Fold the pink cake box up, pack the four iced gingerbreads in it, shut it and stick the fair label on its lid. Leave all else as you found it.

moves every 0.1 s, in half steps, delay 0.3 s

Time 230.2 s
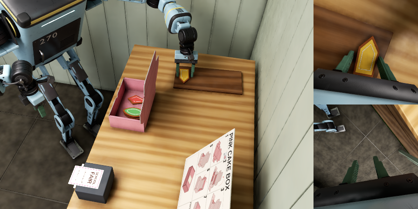C549 R381734451500600500570500429040e305679440 L535766533498597474400500507062e501702616

L500502502502500500495
hold
hold
hold
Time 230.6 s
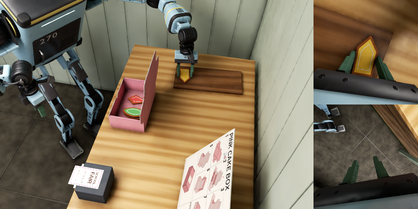C549 R381734451500600500570500429040e305679440 L535766533498596474400500507054e501702616

L503480508
L503456516
L502430524
L498420530500496502500
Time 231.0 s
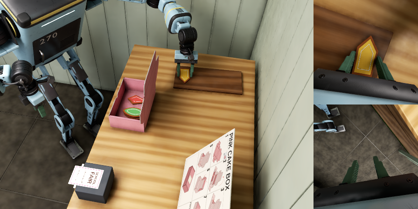C549 R381734451500600500570500429040e305679440 L535766534498597475400500507053e501702616

L494422529502478502500e499464534
L486438525504462504500e498468530
L479464516506450506500e497480520
L477486508506442506500
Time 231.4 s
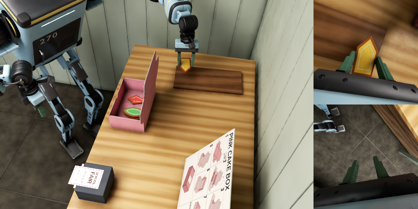C549 R381734451500600500570500429040e305679440 L536751540499597475400500504053e501697622

L476494504506440506500
L474496504506440506500
L474496504506442506500
L474496504506442506500
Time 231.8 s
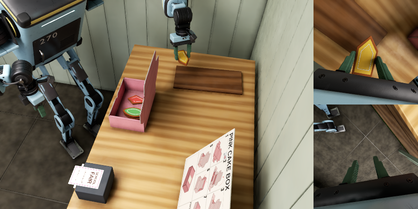C549 R381734451500600500570500429040e305679440 L531744543505598480406497465053e501693627

L472496504508440505500
L472496504508440505500
L470496504506440506500e503492490
L462498505507444508500
